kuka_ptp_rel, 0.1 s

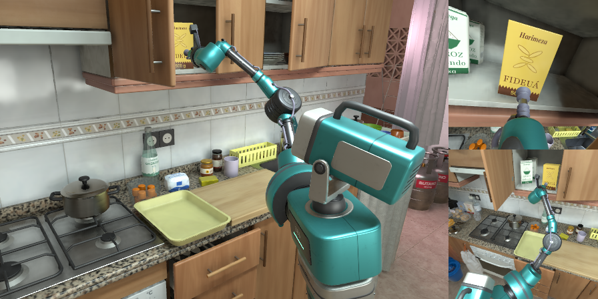R joints 19 132 12 58 -124 54 18, 308 -664 639, 39 -92 8, -83 -31 47, 40. Torso joints 487. Camera 321 641 679, -11 -95 -30, -99 12 1

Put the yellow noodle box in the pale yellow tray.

PTP_REL {A1 -1.00, A2 -0.04, A3 0.31, A4 -1.20, A5 -0.20, A6 -0.60, A7 0.52}
